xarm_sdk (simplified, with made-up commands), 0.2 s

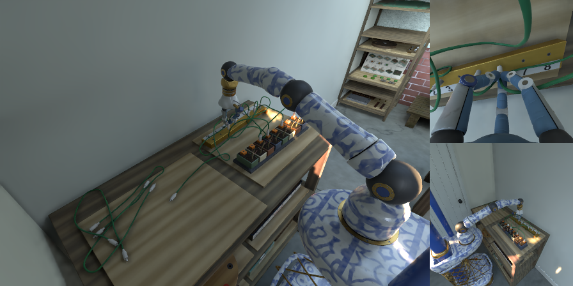R 707 -107 926, 5 -1 -100, 71 71 3, 0, tips 0 -11 145, 5 4 148, -5 5 149. Base. Camera 99 584 1537, 55 -55 -63, -72 -69 -3
arm.set_servo_cartesian([706.8, -106.7, 926.3, 178.2, 2.3, 134.9])
arm.set_gripper_position(0)
arm.move_thumb(0.0, -10.9, 145.5)
arm.move_index(4.9, 3.6, 148.3)
arm.move_middle(-4.7, 5.0, 149.2)
base.move(0.0, 0.0, 0.0)

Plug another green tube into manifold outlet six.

arm.set_servo_cartesian([705.7, -108.8, 912.6, 178.6, 1.9, 134.9])
arm.set_gripper_position(34)
arm.move_thumb(0.0, -1.8, 141.5)
arm.move_index(-13.6, -7.7, 136.1)
arm.move_middle(14.1, -7.9, 136.1)
